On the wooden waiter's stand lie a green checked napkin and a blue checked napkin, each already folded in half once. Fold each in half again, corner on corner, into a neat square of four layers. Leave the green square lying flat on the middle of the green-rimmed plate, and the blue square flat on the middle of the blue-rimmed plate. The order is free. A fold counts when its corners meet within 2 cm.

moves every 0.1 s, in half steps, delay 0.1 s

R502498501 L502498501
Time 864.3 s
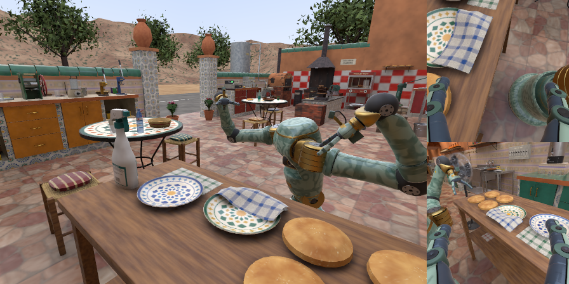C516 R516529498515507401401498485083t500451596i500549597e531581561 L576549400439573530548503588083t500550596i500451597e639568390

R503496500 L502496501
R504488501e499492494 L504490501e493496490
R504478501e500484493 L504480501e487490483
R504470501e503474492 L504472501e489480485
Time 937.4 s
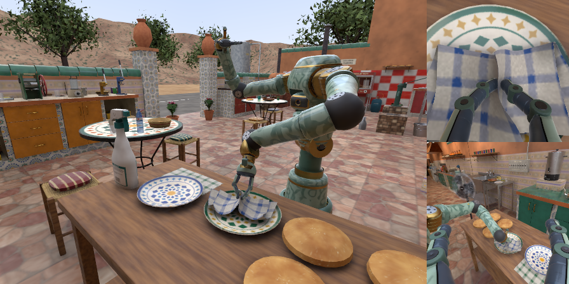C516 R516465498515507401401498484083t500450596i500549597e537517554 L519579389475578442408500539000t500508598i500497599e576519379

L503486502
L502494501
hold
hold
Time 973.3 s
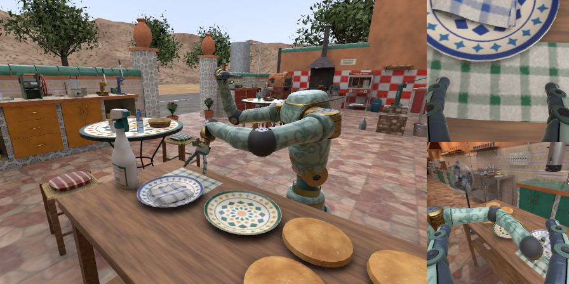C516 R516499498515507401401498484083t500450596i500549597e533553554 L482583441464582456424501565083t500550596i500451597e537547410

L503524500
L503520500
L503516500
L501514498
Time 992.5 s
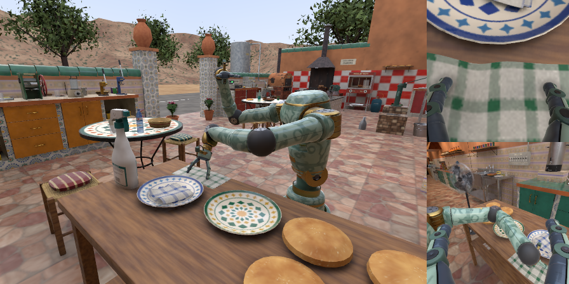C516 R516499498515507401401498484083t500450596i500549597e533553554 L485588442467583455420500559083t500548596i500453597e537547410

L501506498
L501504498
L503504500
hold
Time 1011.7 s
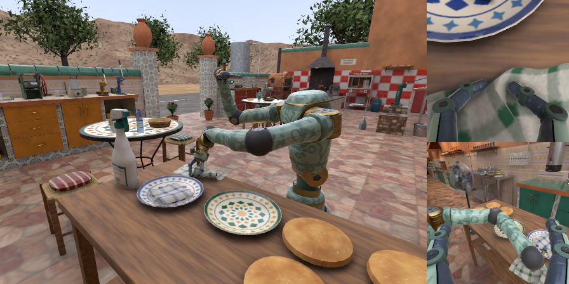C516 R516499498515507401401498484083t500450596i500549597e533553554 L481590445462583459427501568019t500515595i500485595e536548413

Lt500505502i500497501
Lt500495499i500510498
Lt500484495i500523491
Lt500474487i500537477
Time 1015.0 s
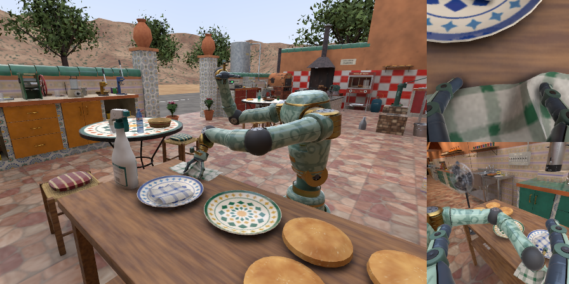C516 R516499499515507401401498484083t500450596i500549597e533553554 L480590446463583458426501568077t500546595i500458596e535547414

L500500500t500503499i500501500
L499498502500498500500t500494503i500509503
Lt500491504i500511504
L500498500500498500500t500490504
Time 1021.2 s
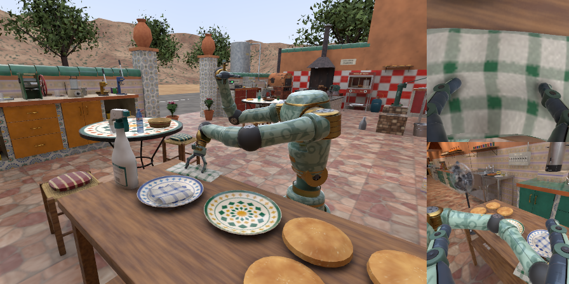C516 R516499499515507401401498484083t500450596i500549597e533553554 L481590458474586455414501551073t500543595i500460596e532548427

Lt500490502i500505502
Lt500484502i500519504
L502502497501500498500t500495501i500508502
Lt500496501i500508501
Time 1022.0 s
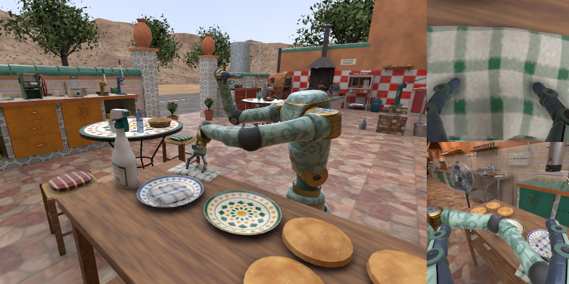C516 R516499499515507401401498484083t500450596i500549597e533553554 L481590458474586455414500551065t500537596i500461596e532548427

Lt500492501i500518500
Lt500488501i500522500
Lt500488500i500521499
Li500513499
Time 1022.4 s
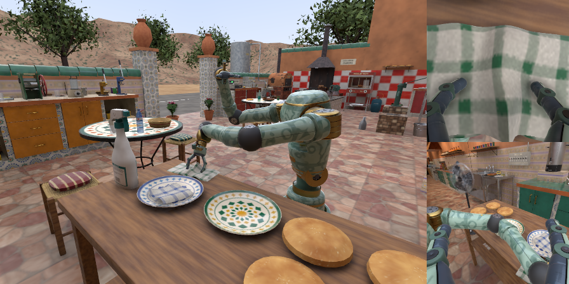C516 R516499499515507401401498484083t500450596i500549597e533553554 L481590458474586455414500551054t500535597i500470597e532548427

Lt500492499i500508499
Li500503500
Li500501500
Lt500494500i500502500
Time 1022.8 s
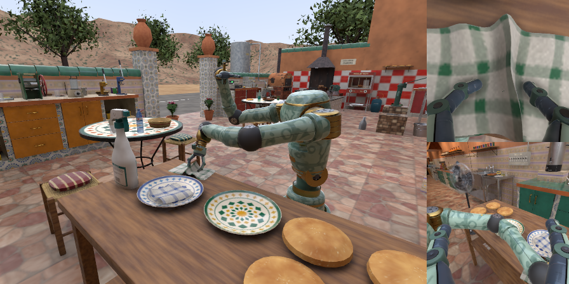C516 R516499499515507401401498484083t500450596i500549597e533553554 L481590458473586456414500551036t500528596i500481596e532548427

Li500501500
Lt500491499i500507499
L504504498501500498500t500487498i500513497
Lt500487497i500514496
L502504497t500488497i500513496
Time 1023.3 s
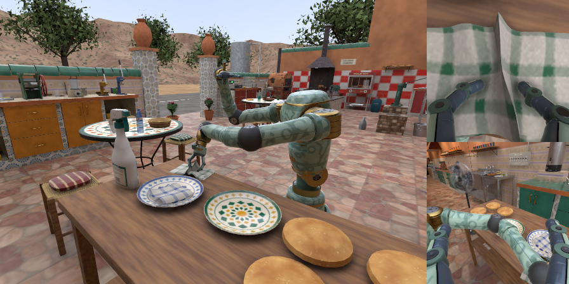C516 R516499499515507401401498484083t500450596i500549597e533553554 L481590458474586456414500551026t500522595i500485595e532549427

L502504497498500499500t500490498i500510497
Li500508498
Lt500492499
Lt500491498i500508497
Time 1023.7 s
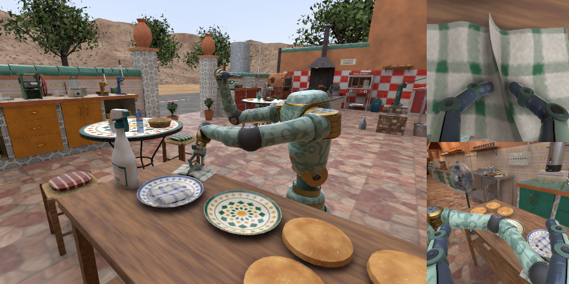C516 R516499499515507401401498484083t500450596i500549597e533553554 L481590458474586456414500551010t500515594i500493593e532549427

Li500509497
L504504498501500498500
Lt500491498
Li500510496
Lt500491498
L502506497t500491497
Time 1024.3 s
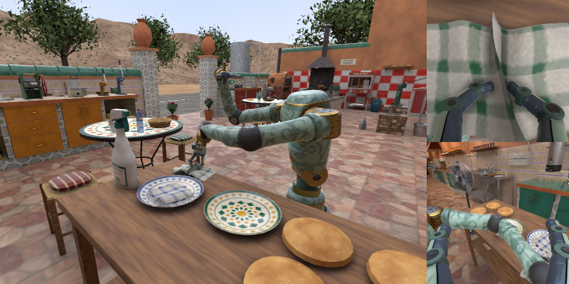C516 R516499499515507401401498484083t500450596i500549597e533553554 L481590458474586456414500551008t500512595i500494594e532549427

hold
L502506497498500499500t500490497i500511495
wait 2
L505506496501500498500
L504506498t500493497
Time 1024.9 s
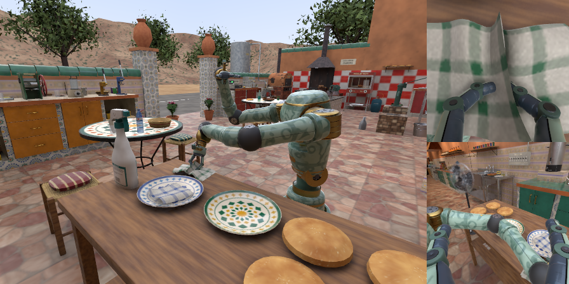C516 R516499499515507401401498484083t500450596i500549597e533553554 L481590458474586455414500551002t500509595i500495594e532549428

L504506498500500500500i500510496
hold
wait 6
L501500498
L501494498
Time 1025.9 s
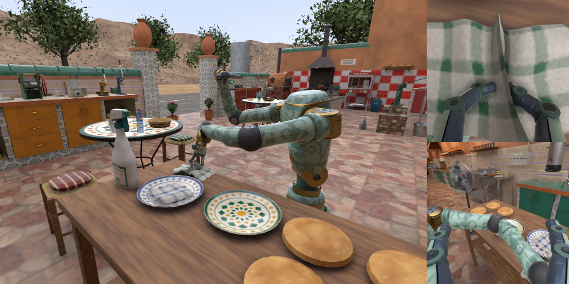C516 R516499499515507401401498484083t500450596i500549597e533553554 L481590458474586455414500551002t500509594i500496594e532549427

L501490498t500498500i500503499
L503488500t500508502i500490502
L503488500t500514502i500482502
L503490500t500515501i500481502
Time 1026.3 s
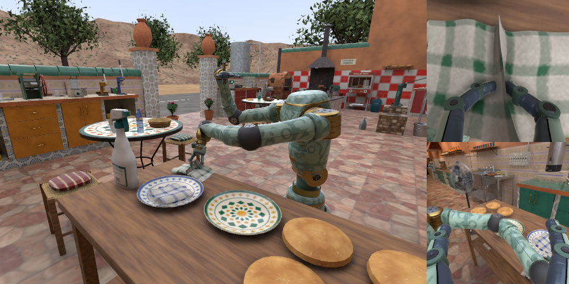C516 R516499499515507401401498484083t500450596i500549597e533553554 L481588458474586456414500551008t500512596i500493595e531548427

L502490497t500509500
L502488497
L501488496i500498500
L500486493
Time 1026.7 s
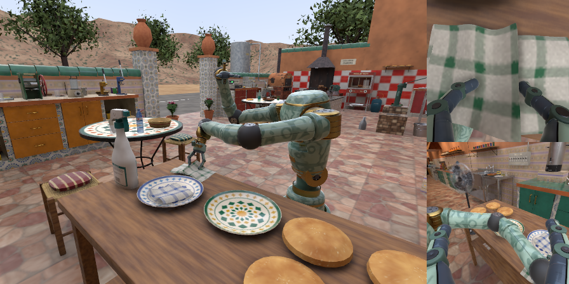C516 R516499499515507401401498484083t500450596i500549597e533553554 L481586458474586456414500551036t500524596i500477597e531547427

L498484489
L496482485
L492482480
L490484476
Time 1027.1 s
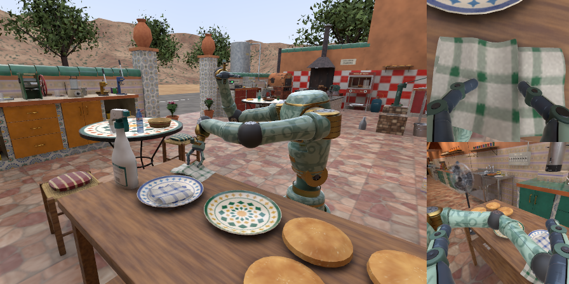C516 R516499499515507401401498484083t500450596i500549597e533553554 L480583455474586456414500551036t500524596i500477597e531545426

L490488473
L490492473
L491496479
L494500484
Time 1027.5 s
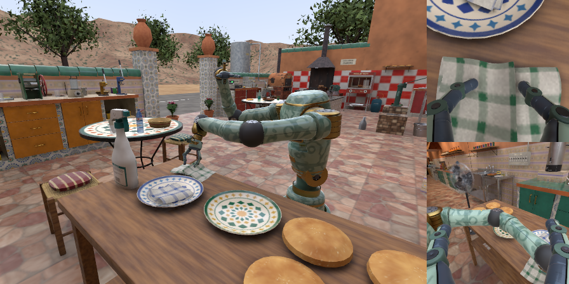C516 R516499498515507401401498484083t500450596i500549597e533553554 L477581450474586456414500551036t500524596i500477597e532543423

L497500490
hold
hold
hold
L500500500496500495500t500498500i500502500
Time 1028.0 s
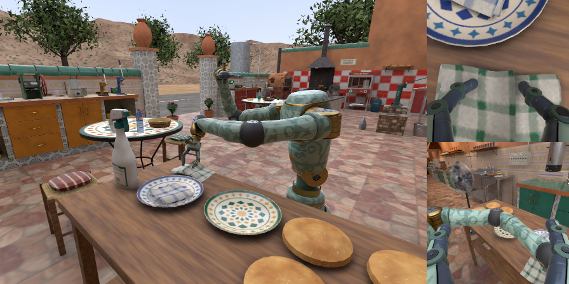C516 R516499499515507401401498484083t500450596i500549597e533553554 L476581449474586456414500551036t500524596i500477597e532543422

L499502502493500490500t500496500i500505499
L498506503490500486500t500492499i500512498
L496508502490500483500t500498500i500504500
L499510502492500484500t500501501i500498501
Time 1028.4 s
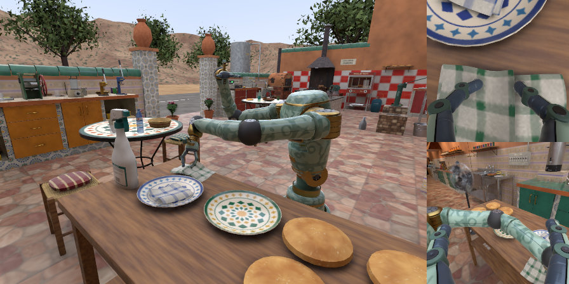C516 R516499498515507401401498484083t500450596i500549597e533553554 L475582449481585451414511551024t500518596i500484596e531543427

L502510501492500487500t500503501
L503512500494500491500
L504512498
L505510496
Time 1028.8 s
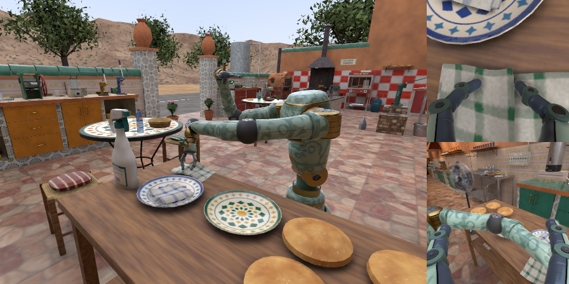C516 R516499499515507401401498484083t500450596i500549597e533553554 L475585449489584447416521550030t500521597i500480597e530544434

L505508496
L504506498
hold
hold
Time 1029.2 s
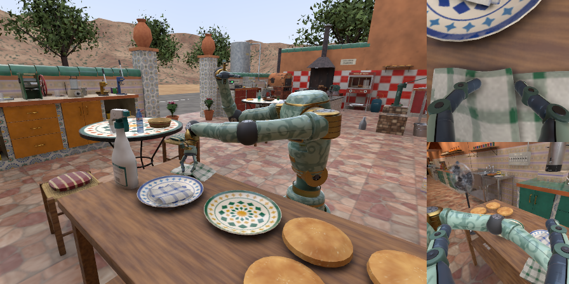C516 R516499499515507401401498484083t500450596i500549597e533553554 L475587449489584447416521550030t500521597i500480597e530545434

hold
Lt500498500i500502500
Lt500494500i500505500
L504498498500500503500i500505500
L505500496502500504500t500494500i500505500
Lt500494500i500505500
L504500498502500501500t500494500i500505500
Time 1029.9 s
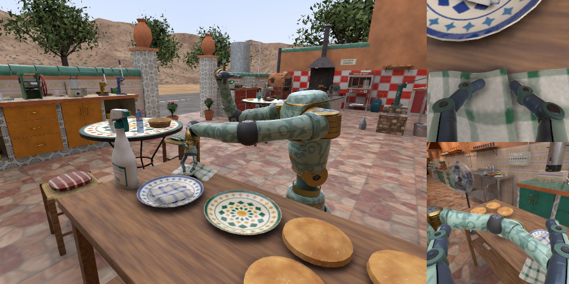C516 R516499499515507401401498484083t500450596i500549597e533553554 L475587449488584447415519550020t500515597i500484597e530545432

L504498498502500504500t500494500i500505500
Lt500494500i500506500
L507498497t500494500i500506500
L507500497502500501500t500494500i500506500
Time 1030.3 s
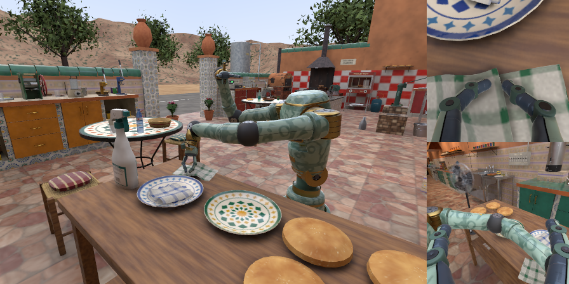C516 R516499499515507401401498484083t500450596i500549597e533553554 L475587449486584448415517550007t500508597i500490597e531545431

L504500498503500502500t500494500i500506500
L504498498502500504500t500494500i500506500
Lt500495499i500507499
L504498498500500503500i500508499
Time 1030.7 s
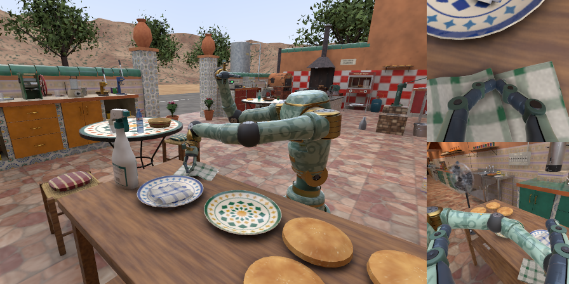C516 R516499499515507401401498484083t500450596i500549597e533553554 L476587449485585449415515550000t500502598i500494598e531546430

L504498498t500494497i500509496
L505498496503500502500t500489495i500515492
Lt500485492i500521487
L504498498500500503500
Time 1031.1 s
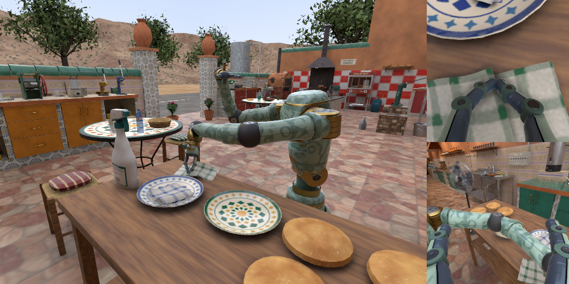C516 R516499499515507401401498484083t500450596i500549597e533553554 L476587449483585450415513550000t500502598i500495599e531546428

L504496498500500503500t500486492
L504496498502500504500
L504496498
L504498498502500501500
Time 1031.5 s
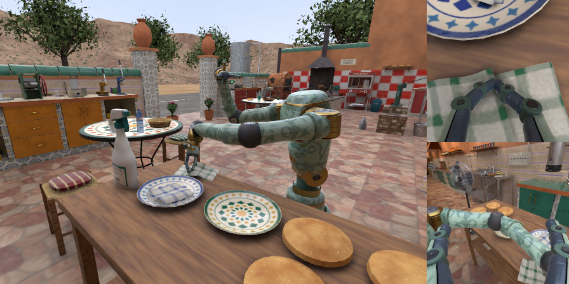C516 R516499499515507401401498484083t500450596i500549597e533553554 L476587448482585451414511550000t500500597i500495599e531546427

L504498498503500500500
hold
L503498500499500502500
hold
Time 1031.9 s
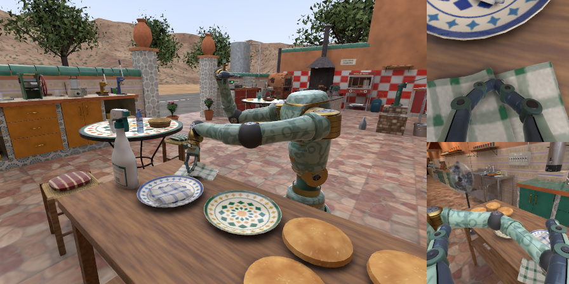C516 R516499499515507401401498484083t500450596i500549597e533553554 L477587448481586452414510551000t500500597i500495599e531546426

hold
hold
L503492500t500488493i500519489
L504484498t500495496i500512493
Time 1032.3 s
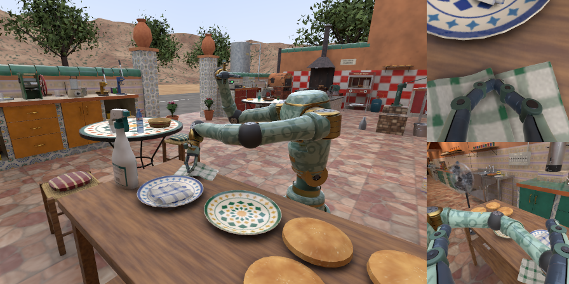C516 R516499499515507401401498484083t500450596i500549597e533553554 L477587448481585451414510550000t500500597i500495599e531546426

L504482498502496501500t500512499i500493498
L506482499502492501500t500526499i500476498
L508486499502488504500t500531500i500471499
L510488497504484505500t500524500
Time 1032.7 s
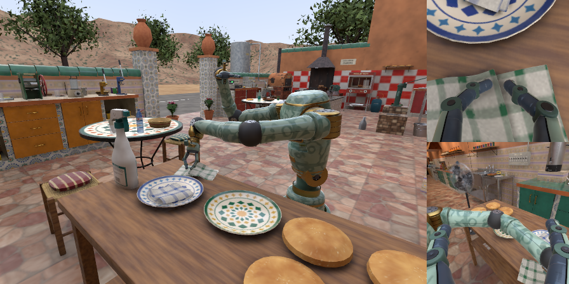C516 R516499499515507401401498484083t500450596i500549597e533553554 L477583448482585451412509547021t500517597i500484597e531544426

L511492498504484505500
L511496498504484505500
L511498498504484505500
L511498498504486505500
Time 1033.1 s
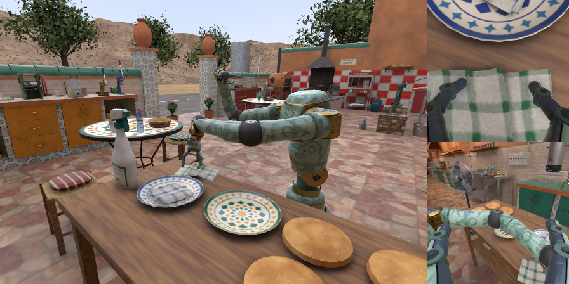C516 R516499499515507401401498484083t500450596i500549597e533553554 L479582448485586451407504536057t500534597i500467597e531544425

L508498499502488504500e502496501
L507500497502492504500
L506500499502496501500
hold
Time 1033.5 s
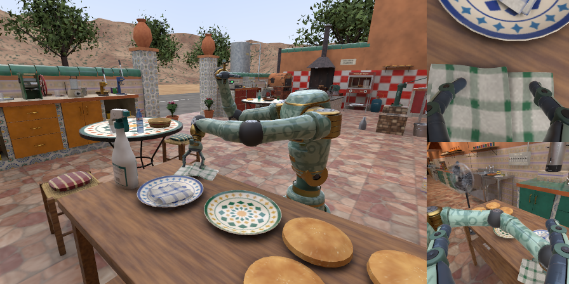C516 R516499499515507401401498484083t500450596i500549597e533553554 L480582448486586452404500529057t500534597i500466597e532543425

hold
hold
L508500499e498492499
L513502495e500490493
L513506495e503494492
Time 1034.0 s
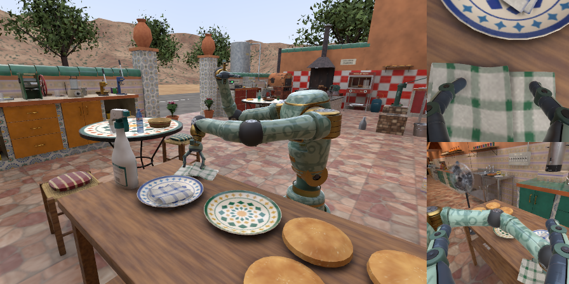C516 R516499499515507401401498485083t500450596i500549597e533553554 L481583448486586452404501529057t500534597i500466597e532543424

L512512497e501498496
L510516497
L507514497
L506514499
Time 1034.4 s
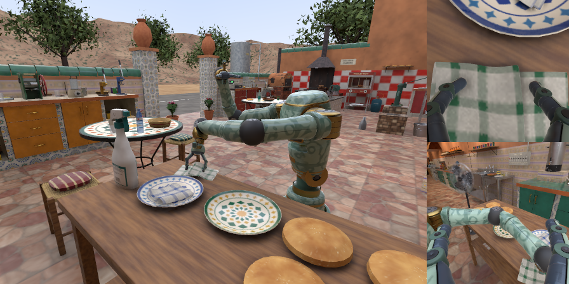C516 R516499499515507401401498484083t500450596i500549597e533553554 L483585448486586452404501529057t500534597i500466597e532542422

L503516500
L503514500
L503512500
L503510500
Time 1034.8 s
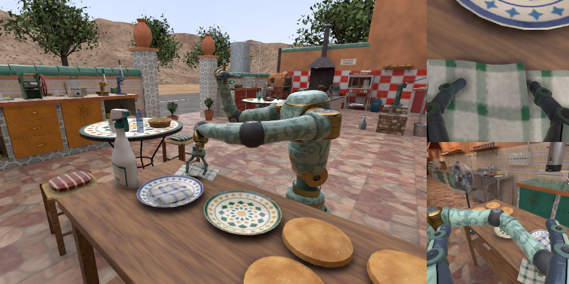C516 R516499498515507401401498484083t500450596i500549597e533553554 L483589448486587452404501529057t500534597i500466597e532544422

L501508498
hold
hold
L504506498t500501500
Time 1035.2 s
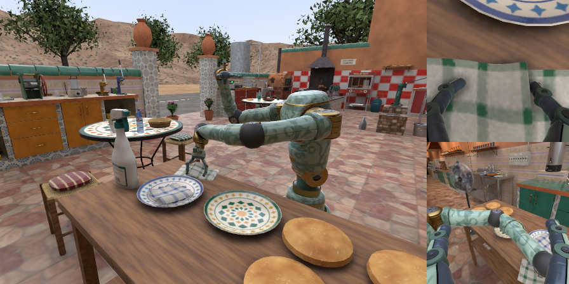C516 R516499499515507401401498484083t500450596i500549597e533553554 L483590448486586452404500529057t500534597i500466596e532545423

Li500500501
hold
L501498498500500500500
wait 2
L504500498
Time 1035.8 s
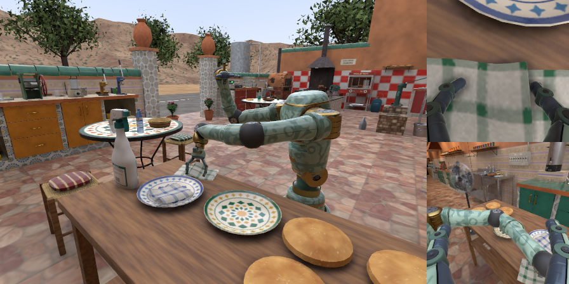C516 R516499499515507401401498484083t500450596i500549597e533553554 L483590448486586451404501529058t500535597i500466597e532544423

L503498500
Lt500500499
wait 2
Lt500501501i500498500
L502502497t500511501i500484499
L502506497503500500500t500514501i500480498
